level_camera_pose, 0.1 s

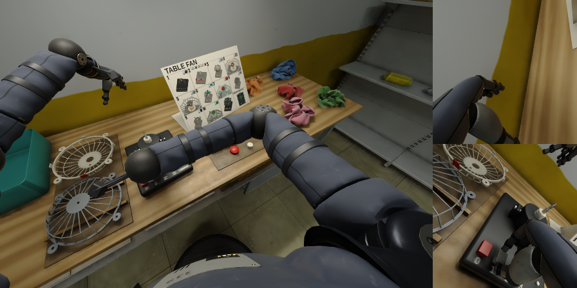R -223 459 235, 0 100 0, -57 0 82, 9, tips 15 30 124, 15 63 125, 7 45 63, -10 42 56, -22 42 51. L -428 335 549, -33 94 7, -22 0 -98, 96, tips 15 12 123, 21 -106 124, 4 -106 125, -13 -107 122, -28 -104 102. Camera 511, 0 77 64, 100 0 0
R444615309500600500443500582009t500500500i500500500m500500500r500500500l500500500 L393584387467594507478500402096t500500500i500500500m500500500r500500500l500500500

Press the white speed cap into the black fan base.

R444616309500600500443500582000t503523492i504477491
